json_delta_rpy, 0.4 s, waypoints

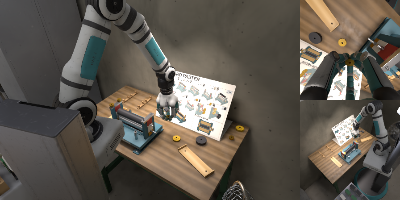R 437 -202 154, 0 0 -100, 62 79 0, 20, tips 0 -16 147, 14 -5 146, 11 15 147, -11 16 147, -18 -5 147. Base. Camera -377 -472 841, 76 34 -56, 35 -93 -9

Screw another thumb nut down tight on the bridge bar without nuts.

{"arm": {"position": {"x": -31.5, "y": 42.1, "z": 37.8}, "rotation": {"roll": -0.1, "pitch": 0.1, "yaw": 39.1}, "grip": 0.03, "thumb": {"thumb_x": 0.0, "thumb_y": 14.6, "thumb_z": -7.8}, "index": {"index_x": -15.6, "index_y": 5.8, "index_z": -9.7}, "middle": {"middle_x": -11.8, "middle_y": -15.9, "middle_z": -10.8}, "ring": {"ring_x": 10.9, "ring_y": -17.0, "ring_z": -10.9}, "little": {"little_x": 19.1, "little_y": 5.8, "little_z": -11.0}}}
